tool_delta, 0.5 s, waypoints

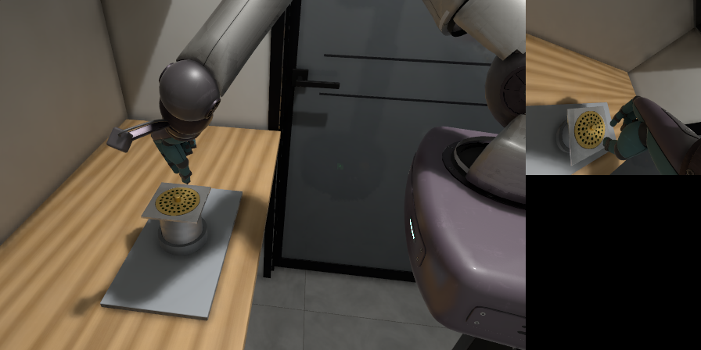R -148 376 523, 12 99 12, -63 -2 78, 12, tips 15 28 124, 15 66 126, 7 43 71, -10 40 65, -21 39 59. Camera 568, 1 59 81, 100 -2 0

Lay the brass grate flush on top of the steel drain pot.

R460436454500500500501t500500500i500500500m499501504r500500501l500500500
